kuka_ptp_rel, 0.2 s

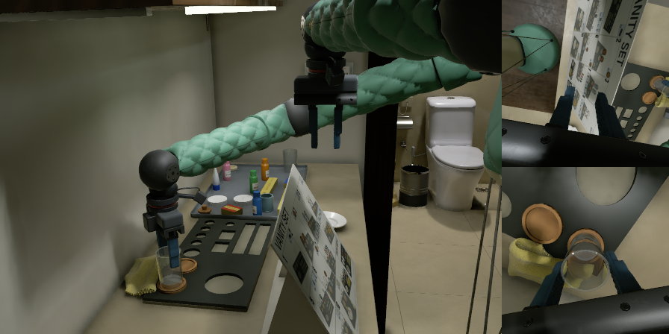R joints 67 24 -75 77 68 -89 22, 901 -73 94, 0 0 -100, -47 88 0, 56. L joints 104 39 -95 128 100 -86 -16, 568 55 382, 0 0 -100, 97 -24 -1, 30. Torso joints 854. Base. Camera 740 921 620, -3 -95 -31, -100 5 -4

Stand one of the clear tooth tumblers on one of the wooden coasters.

R: PTP_REL {A1 -0.04, A2 -0.03, A3 -0.01, A4 -0.07, A5 -0.01, A6 0.03, A7 -0.03}
R: GRIP(69.5)
